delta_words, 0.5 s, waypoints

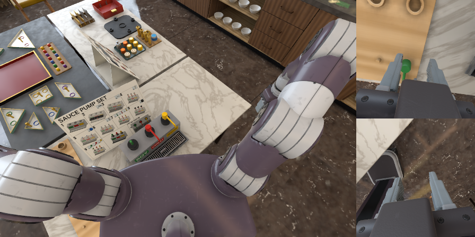R 393 636 388, 0 100 -1, 99 0 16, 48. L -354 827 59, 0 100 1, 75 -1 66, 46. Base. Camera 1706, 0 88 47, 100 0 0

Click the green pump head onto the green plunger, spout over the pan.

R right 0 L right 24 down 40 near 55 ccw 1 B500500500
